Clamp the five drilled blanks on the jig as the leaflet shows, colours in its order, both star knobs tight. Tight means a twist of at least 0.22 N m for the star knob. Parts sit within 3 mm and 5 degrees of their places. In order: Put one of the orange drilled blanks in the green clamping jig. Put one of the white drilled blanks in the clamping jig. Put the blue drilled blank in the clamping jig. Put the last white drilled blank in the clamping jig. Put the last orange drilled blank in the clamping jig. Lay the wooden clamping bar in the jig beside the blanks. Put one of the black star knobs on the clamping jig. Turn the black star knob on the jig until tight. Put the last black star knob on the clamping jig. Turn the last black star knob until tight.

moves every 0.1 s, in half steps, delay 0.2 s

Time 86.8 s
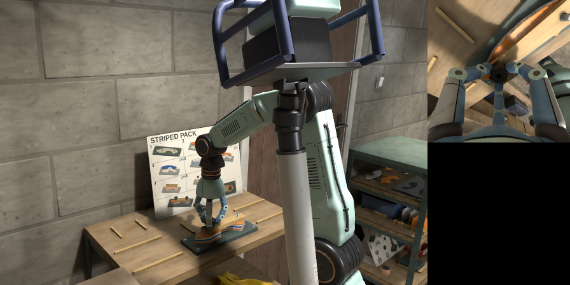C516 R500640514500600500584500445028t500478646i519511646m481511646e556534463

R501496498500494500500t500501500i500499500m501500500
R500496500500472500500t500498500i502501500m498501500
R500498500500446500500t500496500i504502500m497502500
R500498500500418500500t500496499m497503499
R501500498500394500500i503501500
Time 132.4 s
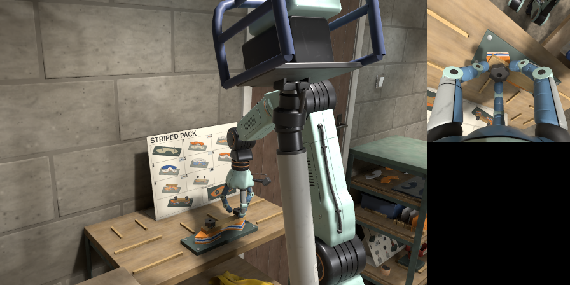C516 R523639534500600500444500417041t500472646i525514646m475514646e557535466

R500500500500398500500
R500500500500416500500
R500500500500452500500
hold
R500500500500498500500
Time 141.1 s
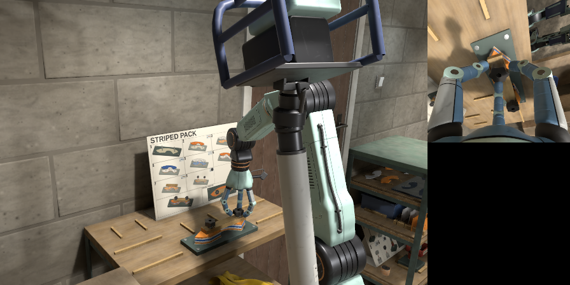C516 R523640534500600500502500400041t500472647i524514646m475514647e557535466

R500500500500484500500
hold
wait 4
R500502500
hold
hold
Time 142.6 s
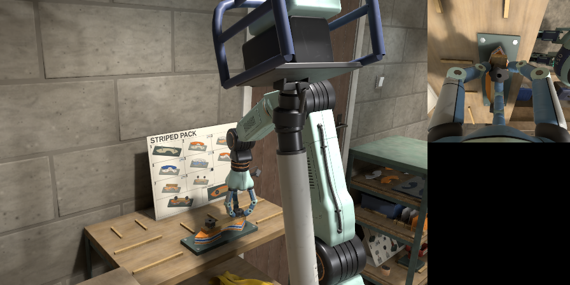C516 R523640534500600500523500403033t500476647i521513647m479513647e557535466

R500500500500550500500t500509496i490494495m510493495
R502500501500580500500t500518492i480489489m520488489
R502500501500604500500t500523488i473486484m526484483
R500500500501616498500
R500498500501618498500
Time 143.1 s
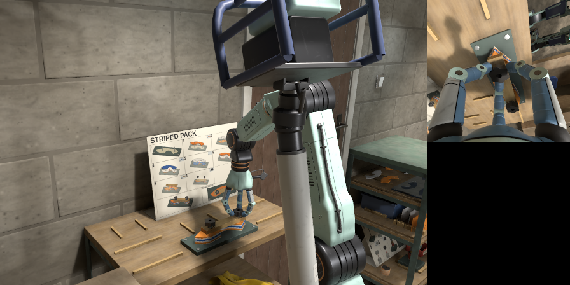C516 R523640534500600500466500406029t500479646i520511646m481512646e557535466

R500498500500618500500
R500498500500620500500
R498498499501618498500
R498498499501616498500
R500498500501618498500
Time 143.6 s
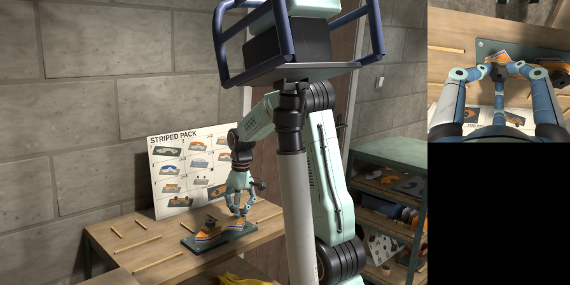C516 R524640534500600500401500489028t500479646i520511646m481512646e557535466

R500498500500620500500
R497498501502620501500
R499498502501618498500
R499498502501616498500
R499498502501616498500
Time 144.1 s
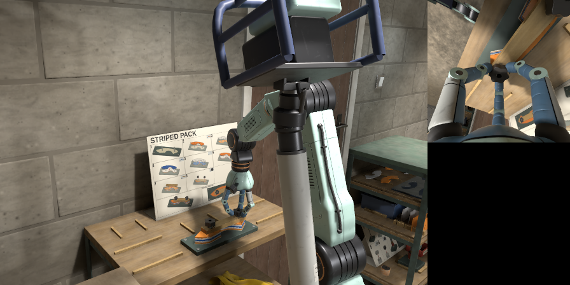C516 R524640534500600500447500585028t500479646i520511646m481512646e557535466

R499498502502620501500
R499498502500618500500
R499498502501618498500i474488485m524484484
R499498502501618498500
R502498501501618498500
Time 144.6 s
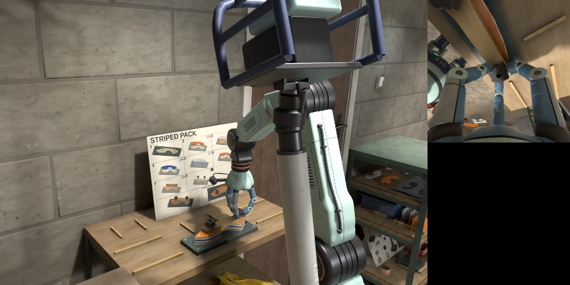C516 R523640534500600500553500585028t500478646i519511646m481511646e557535466

R502498501501618498500
R502498501501618498500
R502498501501618498500
R502498501501618498500
R502498501501616498500
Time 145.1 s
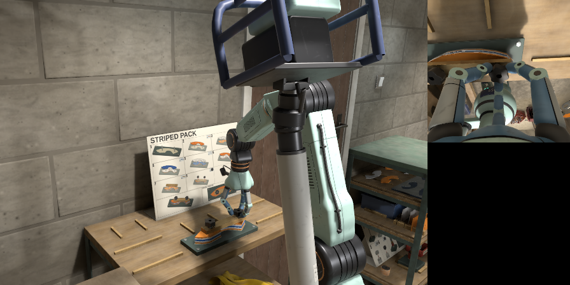C516 R523640534500600500600500490028t500479646i519512646m480511646e556535466

R500498500502604501500
R500498500500584500500
R501498498500550500500
R500498500500518500500i476486485m526485484
hold
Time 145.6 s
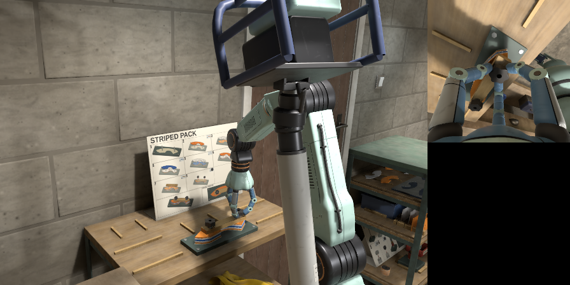C516 R523640534500600500559500420028t500479646i519512646m480511646e557535466

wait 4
R501496498
hold
hold
R500496500500498500500t500511496i487492494m514492494
R500496500500492500500t500501500i499500500m501500500
R501496498500472500500t500498500i502501500m498501500
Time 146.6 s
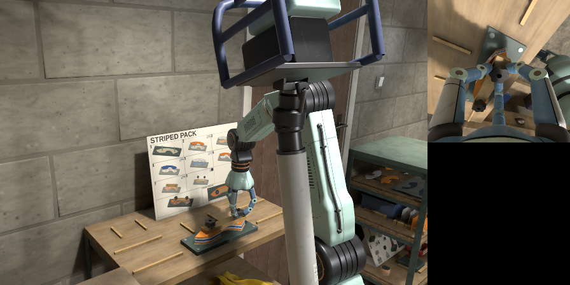C516 R523640534500600500559500419028t500479646i519512646m480511646e557535466

R500498500500448500500t500496500i503502500m497502500
R500500500500418500500t500497499i503501499m497502499
R500500500500394500500
R500500500500384500500t500498500i501500500m499501500
R500500500499382502500t500498500i501500500
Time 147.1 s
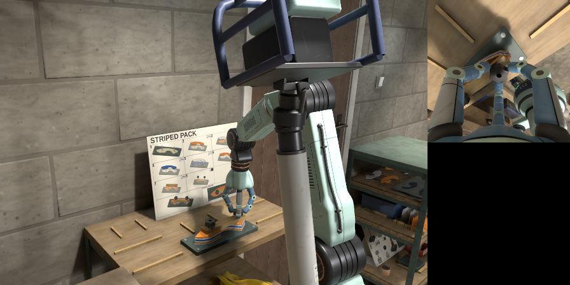C516 R523640534500600500597500477038t500474646i523514646m476513646e557535466

R500500500497380501500i501500501
R500500500500382500500i501500501
R500500500500382500500t500499500i501500501
R501500498499380502500i501500500
R500500500499382502500
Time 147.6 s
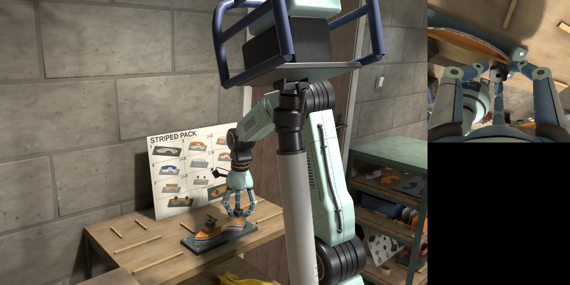C516 R523640534500600500563500578040t500472646i524514647m476514647e557535466

R500500500500382500500
R500500500500382500500
R500500500497382501500
R502500501497384501500
R500500500500382500500
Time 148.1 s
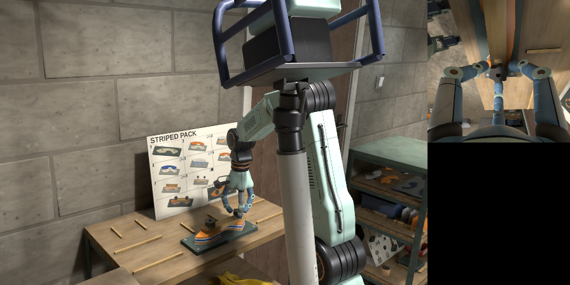C516 R523640534500600500467500594041t500471646i525514646m476514647e557535466

R500500500500380500500
R500500500500382500500
R500500500499382502500
R500500500499382502500
R500500500500382500500
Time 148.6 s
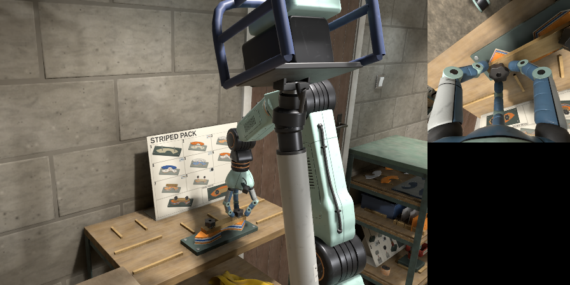C516 R523640534500600500401500512041t500471646i525514646m476514647e557535466

R500500500500382500500
R500500500500396500500
R500500500500416500500
R500500500500452500500
hold
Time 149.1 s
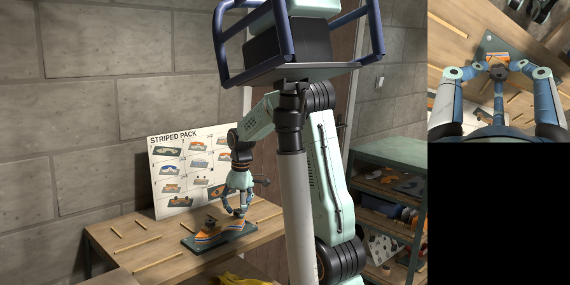C516 R523640534500600500436500423041t500471646i525514646m476514647e557535466

R500500500500498500500
hold
Rt500504500i496498500m504498500
R500500500500502500500
Rt500504500i496498500m504498500
R500500500500504500500t500504500i496498500m504497500
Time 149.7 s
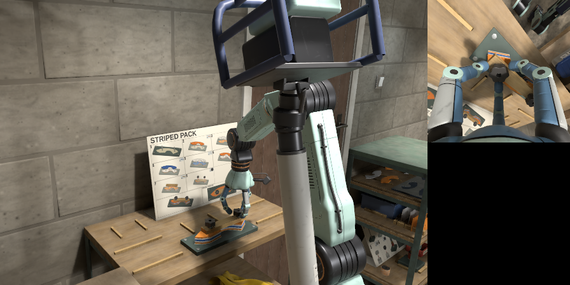C516 R523640534500600500442500419035t500474646i522513646m478513647e557535466

R500500500500508500500t500504500i500501500m500500499
R500500500500526500500t500507498i490495496m510494496
R500500500500548500500t500514493i480489489m520488489
R500500500500578500500t500520489i473484483m527484483
R500500500500600500500i474486484m525485484
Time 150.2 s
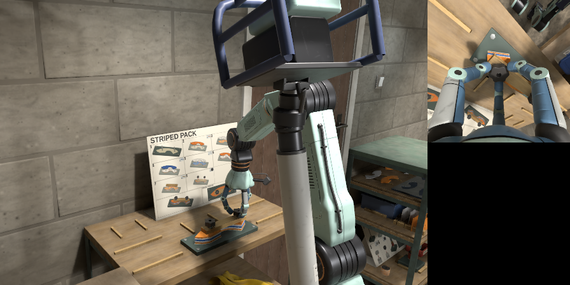C516 R523640534500600500426500433030t500477646i521511646m480512646e557535466

R500500500500610500500m524485485
R500498500501612498500
R500498500501614498500i473488485
R500498500500612500500
R500498500500612500500
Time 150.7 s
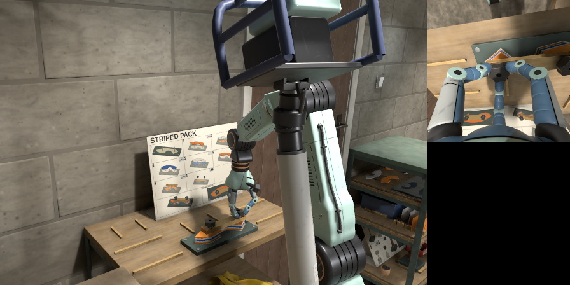C516 R523640534500600500401500516029t500478645i521510646m482512646e557535466

R500498500501612498500
R500498500501612498500
R500498500500614500500
R500498500500612500500m523484486
R500498500501610498500
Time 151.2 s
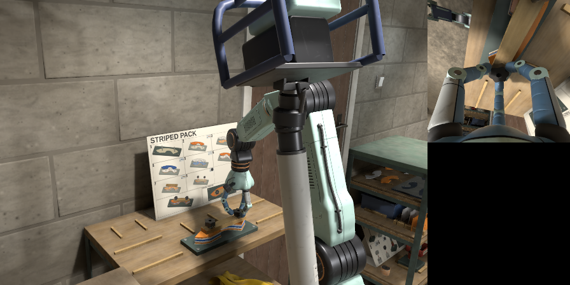C516 R524640534500600500467500594029t500478645i520510646m482512646e557535466

R499498502501612498500
R500498500501614498500
R500498500500614500500
R500498500502612501500
R500498500501602498500
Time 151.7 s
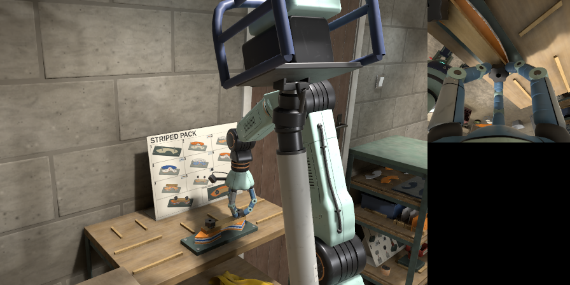C516 R523640534500600500566500575029t500478645i520510646m481511646e557535466

R499498502501596498500i473490485
R499498502500586500500m522482486
R500498500500578500500
R502498501500568500500i471494485m520479485
R501498503501558498500i470495485m518477485
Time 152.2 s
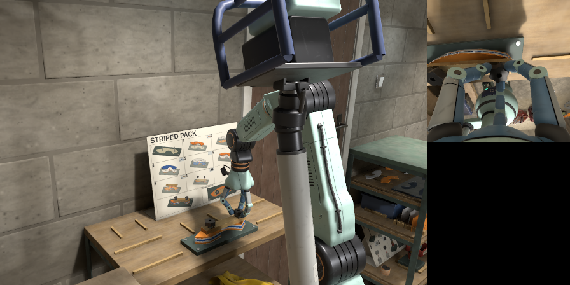C516 R523640534500600500600500495028t500478645i522507646m484514646e557535466

R501498503501550498500i469497485m517476485
R502498501500540500500
R502498501500524500500i468498484m516474485
hold
Rt501519491i468500484m515472484
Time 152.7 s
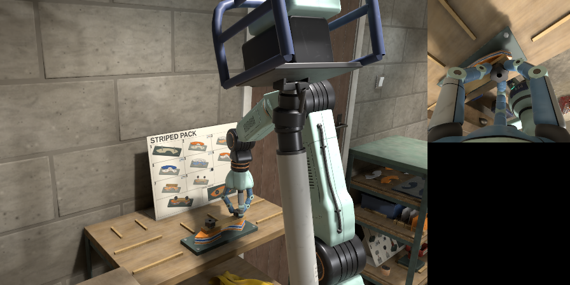C516 R523640534500600500588500452029t500478645i522506645m485516646e557535466

hold
Rt501514494i475498489m515478488
R501496498t500505498i492499497m506493497
Rt500499500i502500500m500501500
R501492498t500497500i504502500m498501500
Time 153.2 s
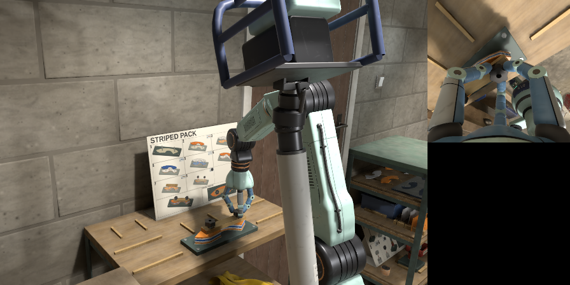C516 R523640534500600500587500451029t500477646i521506645m483516646e557535466

R500486500t500496500i505503500m496502500
R500474500t500483500i514512501m482506500
R500464500i512512501m483504500
R500456500502500501500t500489500i508510501m487502500
R501452498503500502500t500497500i503505500
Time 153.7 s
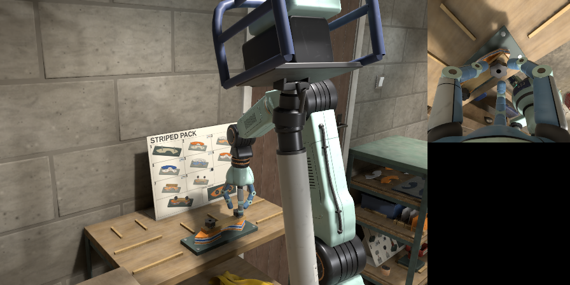C516 R523634534500600500587500450057t500463646i532514646m471521647e558534464

R504450493510500506500m498499500
R506450490519500511500
R509448484526500515500i500501500
R508450482531500518500
R510454483533500519500
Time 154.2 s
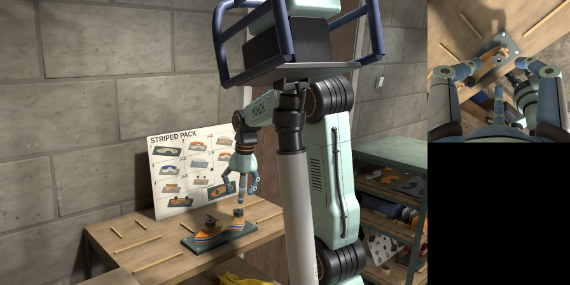C516 R524621532492599514586514451065t500459646i535519646m465520646e565531449

R510456483533500519500
R510468483531500518500
R510480483529500517500
R507490488522500513500
R504498493514500508500
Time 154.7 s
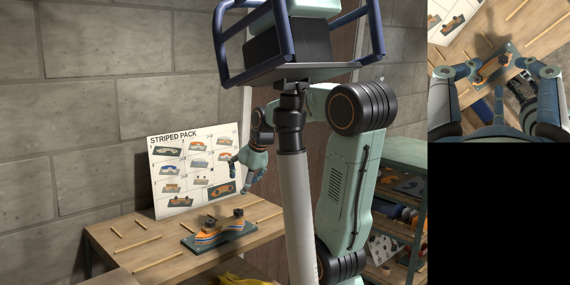C516 R527610528475587542581543459065t500460646i535520646m465520646e576533425

R501502498507500504500
hold
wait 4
R500502500
hold
hold
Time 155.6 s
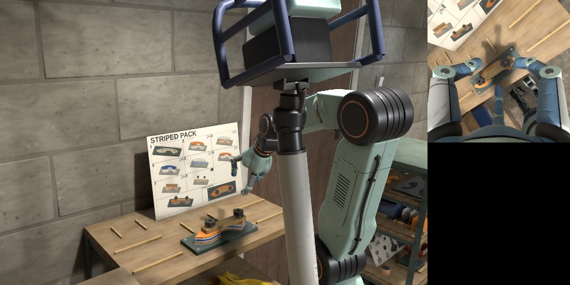C516 R527610527472583548579548462065t500460646i535520646m465520646e578534421

hold
hold
hold
hold
hold
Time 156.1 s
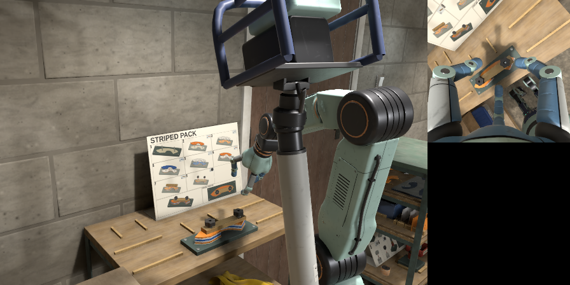C516 R527610527472583548579548462065t500460646i535520646m465520646e578534421

hold
hold
hold
hold
hold
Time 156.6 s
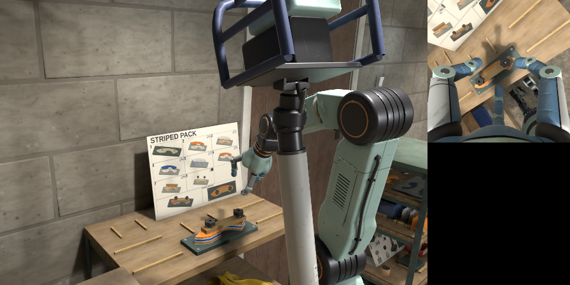C516 R527610527472583548579548462065t500460646i535520646m465520646e578534421

done
